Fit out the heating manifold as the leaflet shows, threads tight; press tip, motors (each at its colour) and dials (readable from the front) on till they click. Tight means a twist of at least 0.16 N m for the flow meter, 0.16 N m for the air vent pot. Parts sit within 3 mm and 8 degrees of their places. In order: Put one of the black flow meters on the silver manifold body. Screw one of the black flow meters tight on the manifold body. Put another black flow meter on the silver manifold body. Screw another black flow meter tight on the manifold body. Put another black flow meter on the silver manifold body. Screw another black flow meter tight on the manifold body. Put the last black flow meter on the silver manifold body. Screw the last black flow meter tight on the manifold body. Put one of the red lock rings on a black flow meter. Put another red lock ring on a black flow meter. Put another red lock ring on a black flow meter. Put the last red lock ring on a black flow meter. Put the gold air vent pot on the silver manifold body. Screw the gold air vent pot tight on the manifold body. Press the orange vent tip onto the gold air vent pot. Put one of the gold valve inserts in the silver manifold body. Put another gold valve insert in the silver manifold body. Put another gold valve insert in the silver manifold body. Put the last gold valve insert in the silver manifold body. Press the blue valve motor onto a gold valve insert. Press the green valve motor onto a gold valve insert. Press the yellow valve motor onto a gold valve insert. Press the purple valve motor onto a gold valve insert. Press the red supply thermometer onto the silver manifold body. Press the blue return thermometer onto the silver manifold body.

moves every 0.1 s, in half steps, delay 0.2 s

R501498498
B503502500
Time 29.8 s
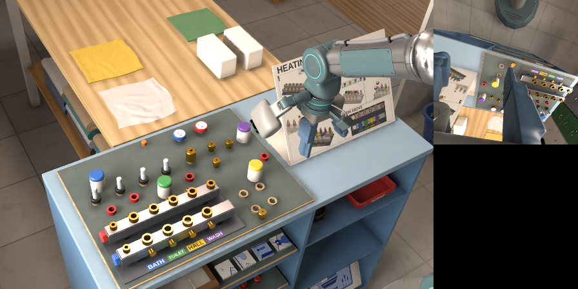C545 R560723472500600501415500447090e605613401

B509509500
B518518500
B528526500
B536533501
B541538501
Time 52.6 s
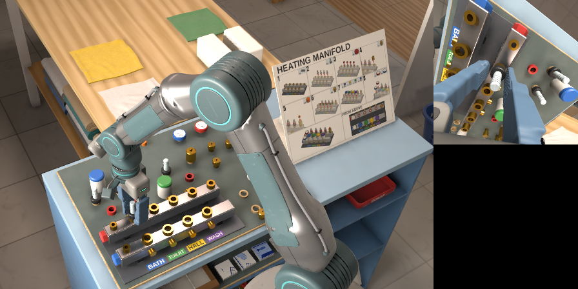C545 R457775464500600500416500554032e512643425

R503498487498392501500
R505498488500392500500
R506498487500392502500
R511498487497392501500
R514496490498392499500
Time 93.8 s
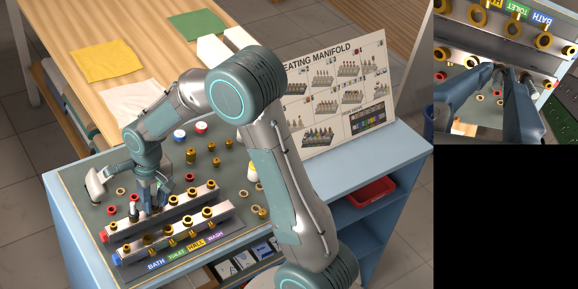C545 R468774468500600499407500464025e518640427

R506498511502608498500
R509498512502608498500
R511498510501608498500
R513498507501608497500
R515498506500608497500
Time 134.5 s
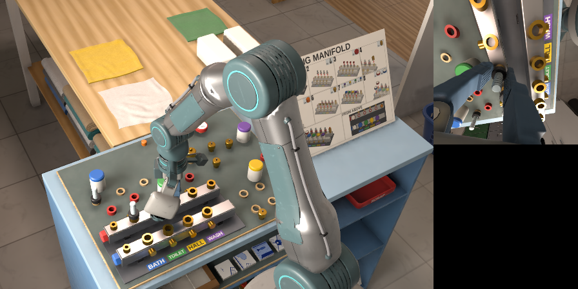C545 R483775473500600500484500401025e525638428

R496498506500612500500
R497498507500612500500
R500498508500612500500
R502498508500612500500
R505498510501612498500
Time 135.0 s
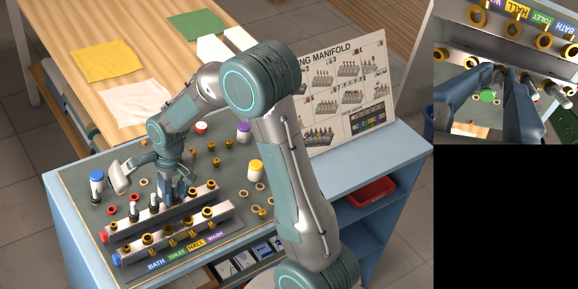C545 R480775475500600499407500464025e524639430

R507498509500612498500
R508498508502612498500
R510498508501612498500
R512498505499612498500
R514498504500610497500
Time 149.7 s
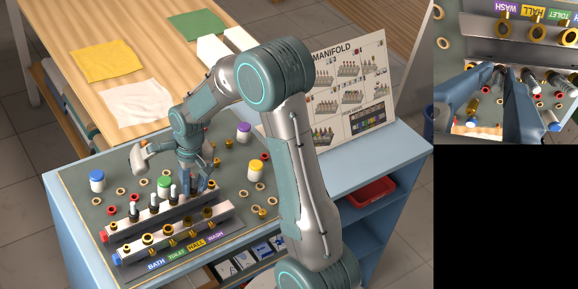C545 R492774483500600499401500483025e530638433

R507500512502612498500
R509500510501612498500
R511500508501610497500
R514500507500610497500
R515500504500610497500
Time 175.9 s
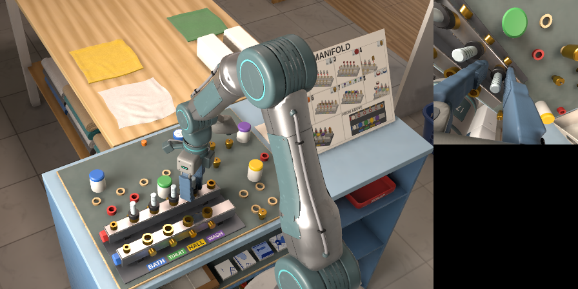C545 R497775487501600500541500591034e531639435

R503490503
R503474503
R502456499
R500430500
R499414503500496500494
R497428512502482499500
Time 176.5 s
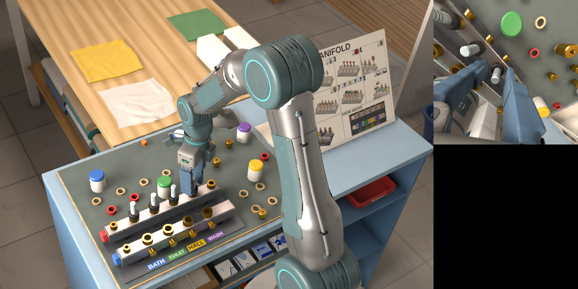C545 R497769487501600500541500591034e533637432

R493458529506462499500
R485498553512434497500
R480530571516412499500
R478556577516406501500
R480572570516412504500
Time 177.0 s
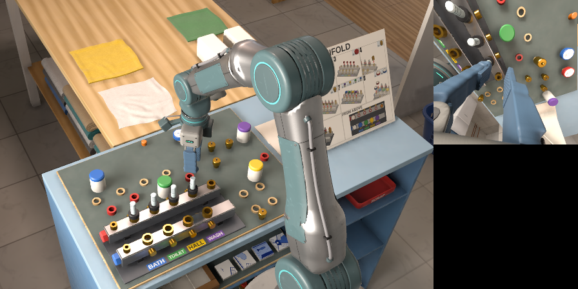C545 R494759499500600508495492600028e534636431

R486580548511438506500
R493578527509464505500
R498566510506484502500
R500550500
R501526498
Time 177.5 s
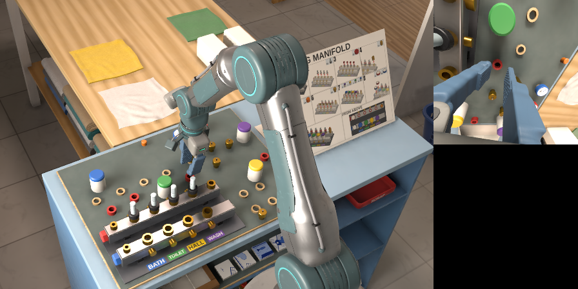C545 R490780511492599514448484584028e528646445

R502508496
R502500496
hold
hold
hold
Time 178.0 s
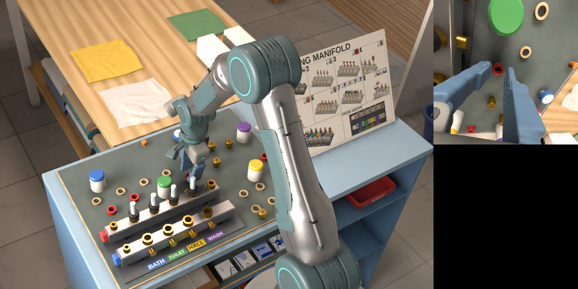C545 R490783510491599515448483584028e527647447

R500502500
R500506500
R500514500
R500518500
R501516498
R502508496
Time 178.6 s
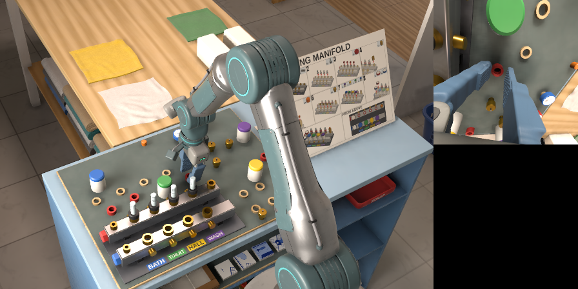C545 R490786511491599515448483584028e526649449

R502504496
hold
hold
R501498498499500502488
hold
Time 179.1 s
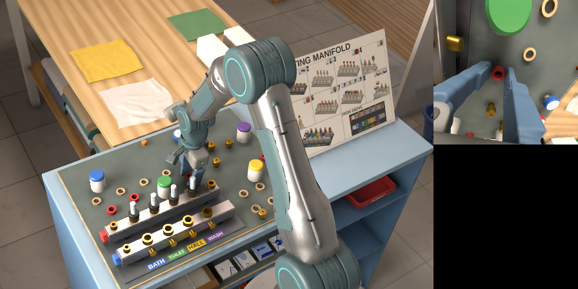C545 R490788511491599515448483584028e526650450

hold
hold
hold
hold
hold
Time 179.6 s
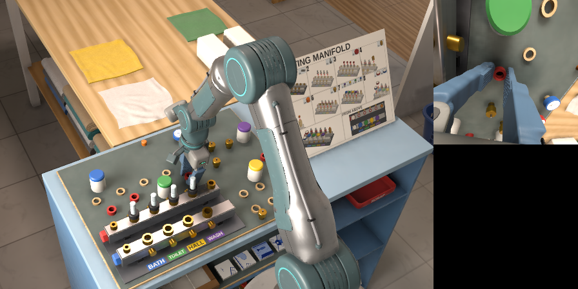C545 R490788511491599514448483584022e526650450

hold
R501474498
R501446498
R497416492502498501500
R491398482500496500500
R473394457501490498500
R452404432500482500500
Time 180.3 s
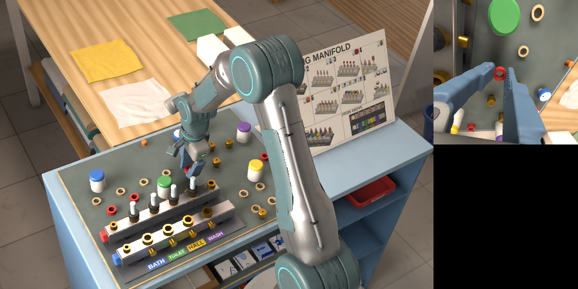C545 R490775510490598515448482583022e530642441

R437438411498476499500
R430472400498474499500
R427492396497472501500
R427498394499472502500
R431500396499472502500
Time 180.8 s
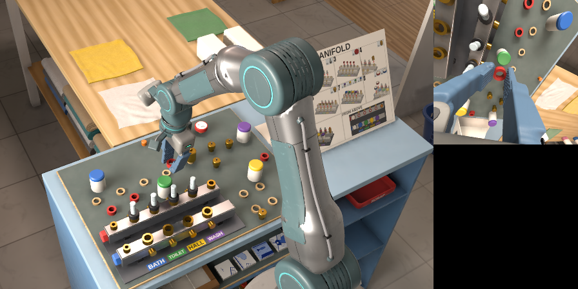C545 R475758489489598514433482572022e530634423

R435500402499474501500
R448500425496480501500
R467504449496488501500
R485504476498494501500
R498500491
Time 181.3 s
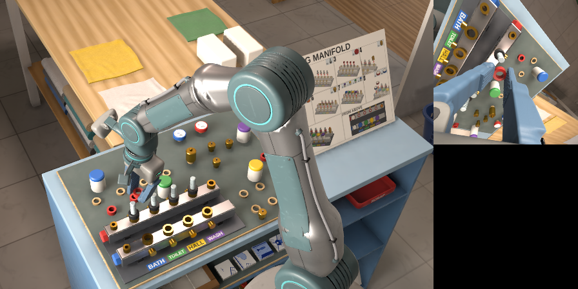C545 R458758465486598510419483556022e526634416

hold
hold
hold
R502500499499500498500
R503506500496500495500
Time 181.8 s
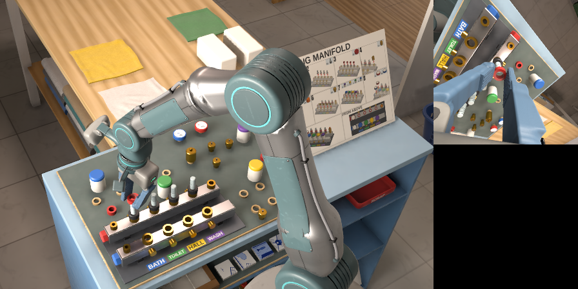C545 R457759463486598510418483554022e526634415

R503508500495500494500
R503508500496500495500
R502508499
R503510498
R503508498
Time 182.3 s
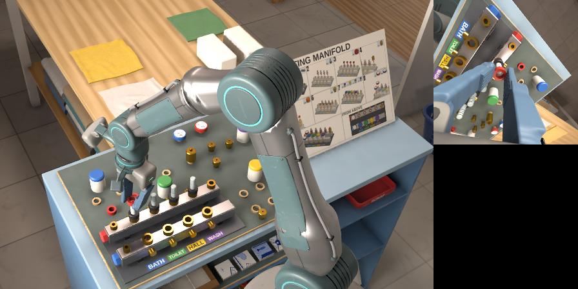C545 R457761463490599507417487555022e523635418

R503510500
R503508500
R502508499
R502508499
R502510499
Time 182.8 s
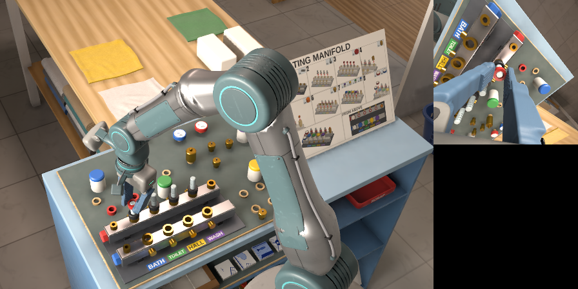C545 R457764463489599507417487555022e521636419

R502510499
R502508499
R502508499
R502508499
R502508499
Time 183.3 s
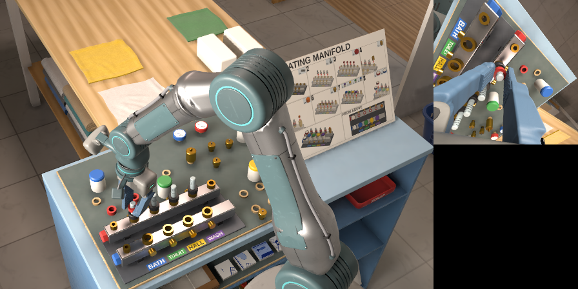C545 R457768463489599507417487555022e520637420

R502510499
R502510499
R502506499
R502502499500500500515
R502502499500500500510
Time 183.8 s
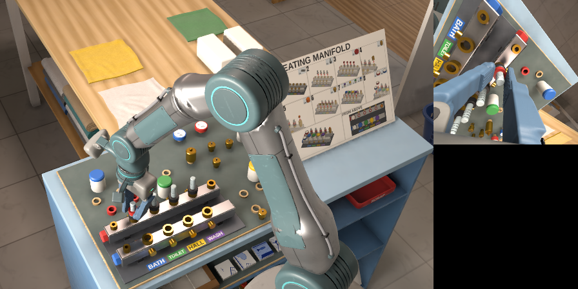C545 R457770463489599507417487555022e518638421

hold
hold
hold
hold
hold
R501494502
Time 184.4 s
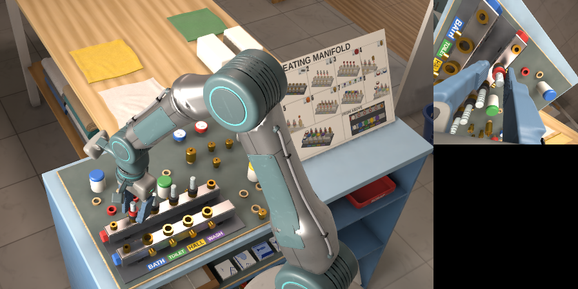C545 R457771463490599507417488555032e518638421

R500490503
R501476502
R502458499
R502436499
R500426500500498500496
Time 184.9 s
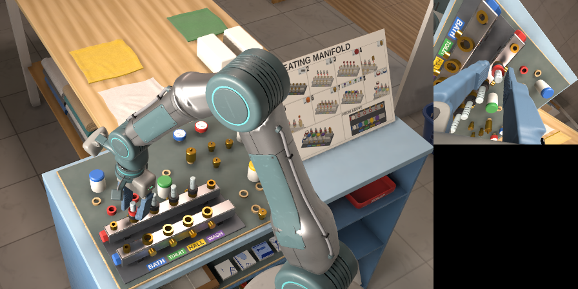C545 R456766463490599507417488555032e520637419

R490448510501492502500
R474480522501484502500
R450516536500472503507
R433540547502462506500
R438562545503464505500
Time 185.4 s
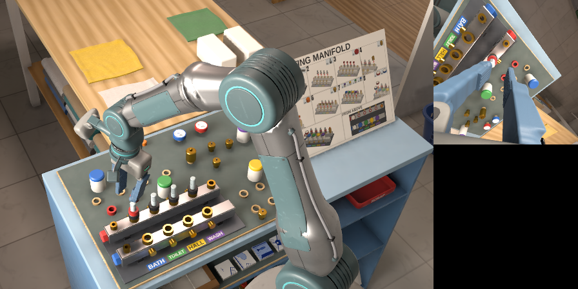C545 R450757468488599506411486544028e520637420

R452574534503470505500
R473578520502482506500
R492576507501494504500
R501562502
R502546499
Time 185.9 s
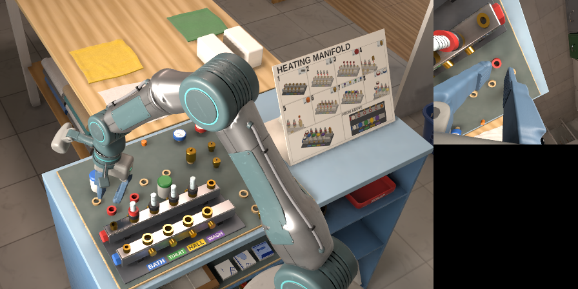C545 R438777476484599504404483523028e506649431

R504524499
hold
R504498499
hold
hold
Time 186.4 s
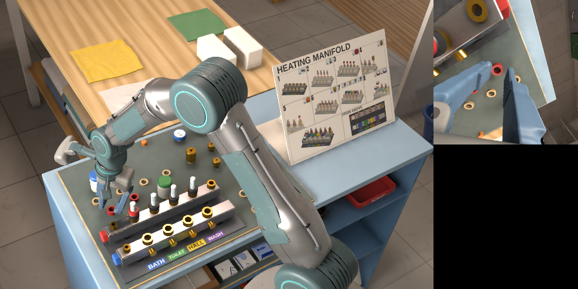C545 R438783476483598504404483523028e503652433

R502502499
R502506499
R502514499
R504518501
R504516501
R504508499
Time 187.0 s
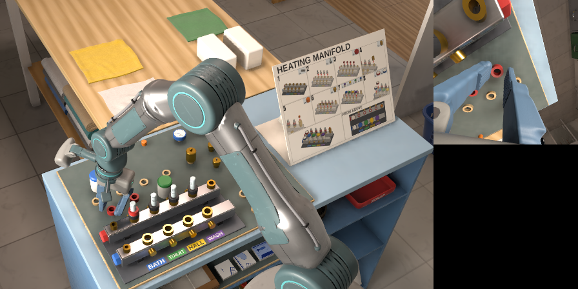C545 R438787476483599504404483523028e502654435

R504502499
R504500499
hold
hold
R502496499500500500488
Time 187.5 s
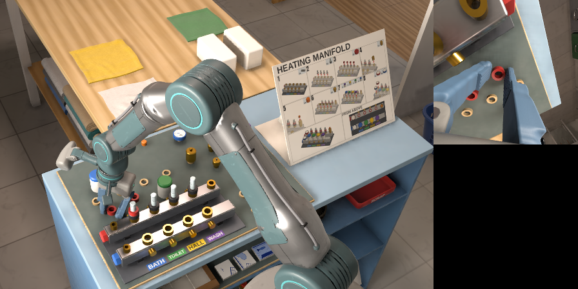C545 R439789476483598504404483523028e501655435

hold
hold
hold
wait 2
R504476499
R506452498
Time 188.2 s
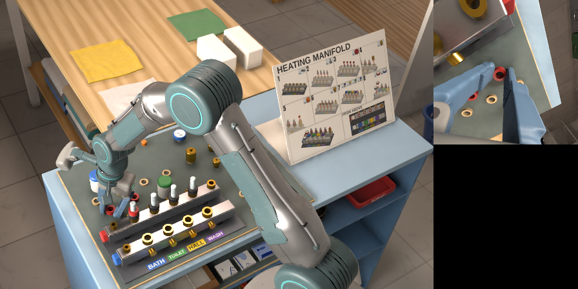C545 R439789476483599504404483523023e501655435

R516422497500506500500
R532402496500512500500
R562396489500524500500
R590406485499536498500
R605434484499542498500
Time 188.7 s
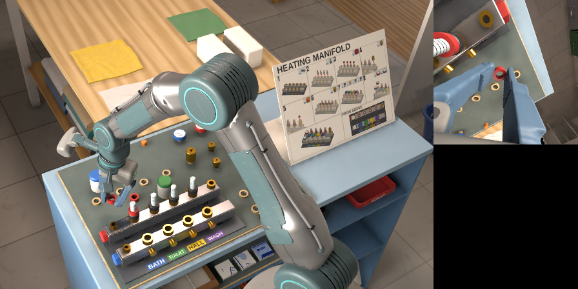C545 R443771475483598506406482529023e514642427

R602464483499542498500
R579488486499532498500
R551500491499520498500
R526504496500510497500
hold
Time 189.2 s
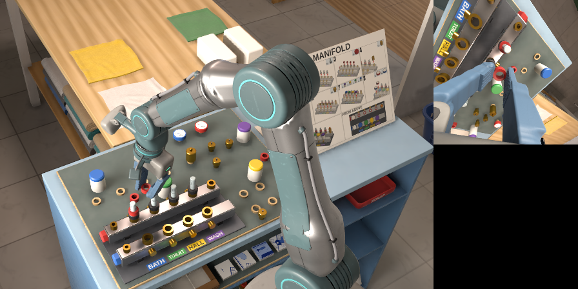C545 R466759471485598510420482558023e530633418

hold
hold
hold
R503500497499500499500
R503504497497500497500
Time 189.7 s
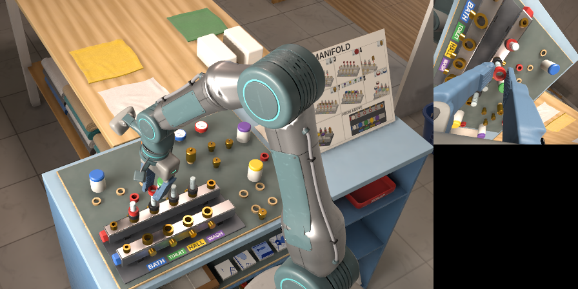C545 R469759471486598511423483561023e531632417

R501506499497500497500
R501508499
R501510499
R501510499
R501508499
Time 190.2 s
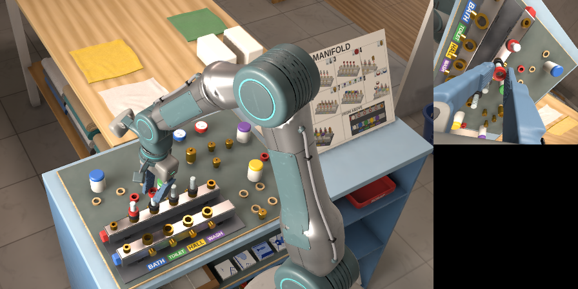C545 R469762471488599509422485561023e529633419

R503508497
R503508497
R501508499
R501508499
R501510499
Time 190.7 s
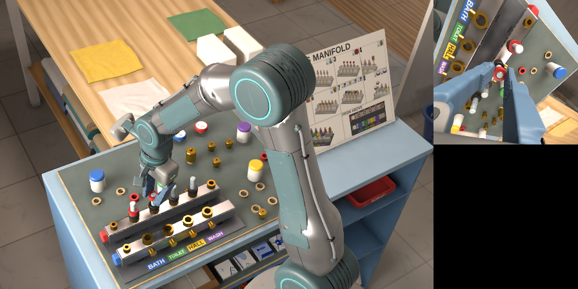C545 R469765471488599509422485561023e527634420

R501510499
R501510499
R501508499
R503508497
R503508497
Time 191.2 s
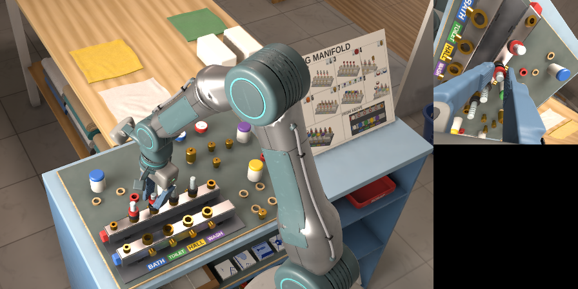C545 R469768471488599509422485561023e526635422

R501510499
R501508499
R501504499
R501500499500500500514
R501498499500500500509
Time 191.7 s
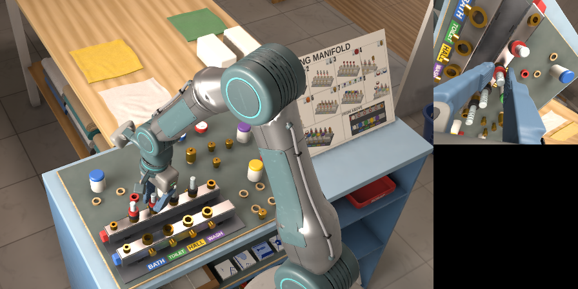C545 R469771471488599509422485561023e524636423

hold
hold
hold
hold
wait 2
R501496501
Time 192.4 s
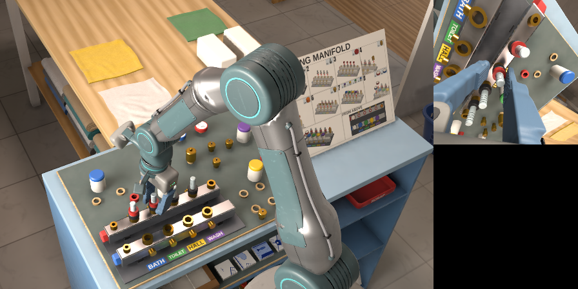C545 R469771471488599509422485561032e524636423

R500490503
R500476500
R501458499
R503442497
R501438501500502500497
R492458515500516500500
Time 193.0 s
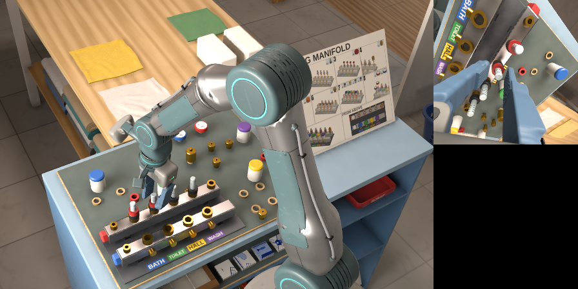C545 R468763471488599509422485561032e528634419

R480484532500536500500
R463508554501564501500
R454526571502584501500
R455550569504582500500
R465568555504568500500
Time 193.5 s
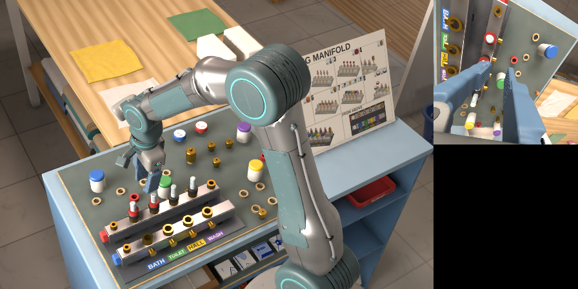C545 R461760482493599513457485589029e522638424

R480578530504540501500
R495578511504516502500
R502564500502504502500
R502546498
R502524498
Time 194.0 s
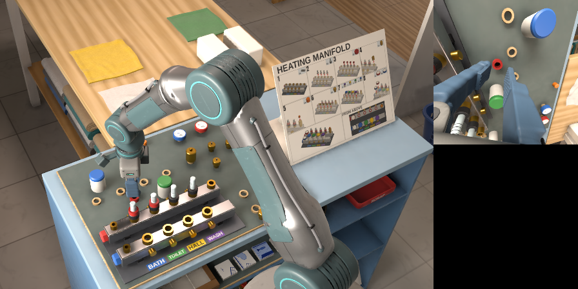C545 R456778490498599517489483598029e510648434

R504508498
hold
hold
hold
R500502500
R500508502
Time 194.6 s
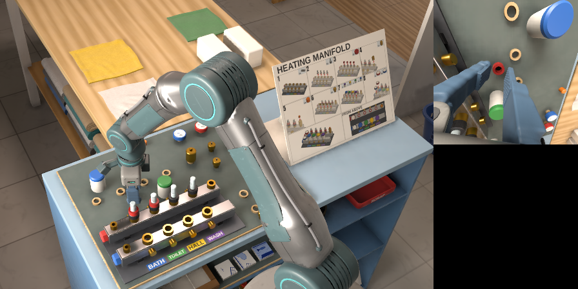C545 R456783490498599517489483598029e508651436

R500514502
R502518502
R502516500
R502508498
R502502496502500500500
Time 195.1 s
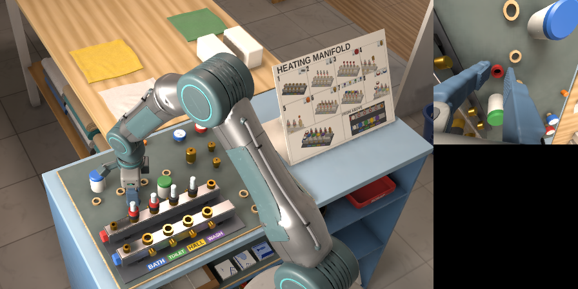C545 R455787491498599517489483598029e506653438

hold
hold
hold
R502498500500500500487
hold
hold
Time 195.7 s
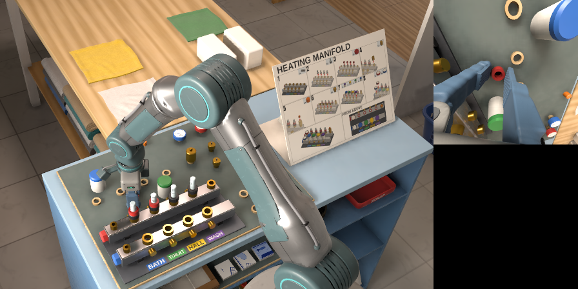C545 R455788490498598518489482598029e505654438

hold
hold
hold
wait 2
R504474498
R504448498
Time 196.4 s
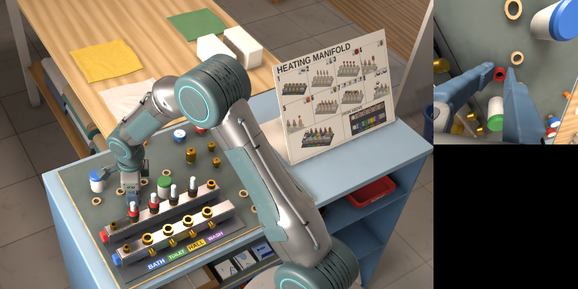C545 R455788490498598517489482598022e505654438

R508418496500496500500
R516400492500490500500
R543396482498472500500
R570406471498454500500
R592436460498442500500
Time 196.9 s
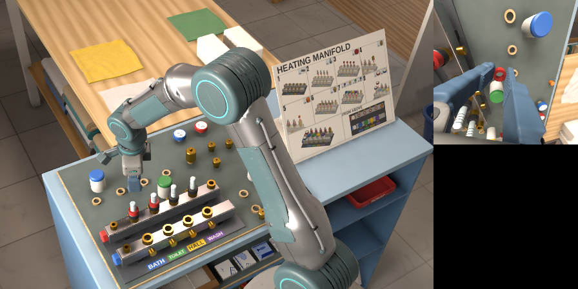C545 R459767488496598517478482596022e517642429

R597470456500436500500
R579492465500448500500
R552500478498466499500
R524502489499484497500
hold
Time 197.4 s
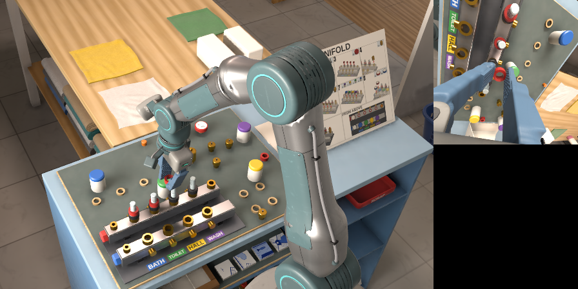C545 R481759479488598513436482575022e535631419

hold
hold
R504498498
hold
R501498498497500500500
R501502498495500496500
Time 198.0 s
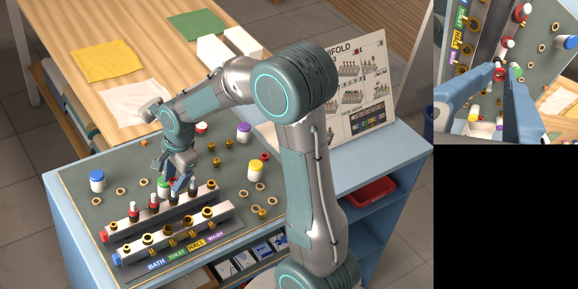C545 R481759479489598513435483574022e536631418

R501508496492500494500
R501510496
R502508497
R502508497500500500500
R501508498
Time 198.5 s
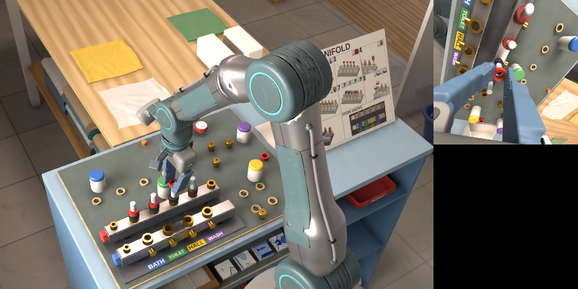C545 R481761478492599509434488574022e534633421

R501512498
R501510498
R501508498
R503508500
R503508500
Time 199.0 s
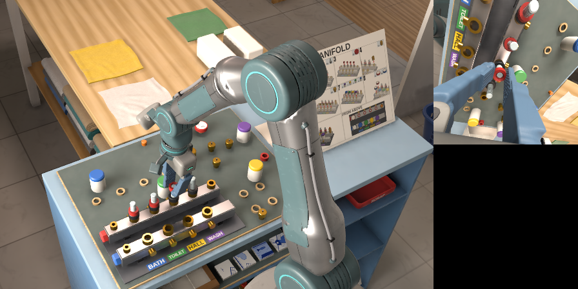C545 R481764478492599509434488574022e532634422

R501508498
R501508498
R501510498
R501510498
R501508498
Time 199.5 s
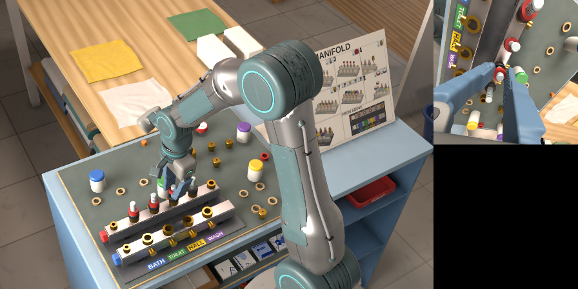C545 R481767478492599509434488574022e531634424

R503508500
R503508500
R501506498
R502504497500500500514
R502500497500500500510
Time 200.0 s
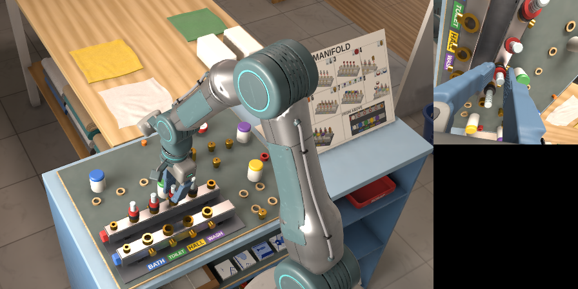C545 R481770478492599509434488574022e529635425

hold
hold
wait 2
R500496500
R499492502
R500476503
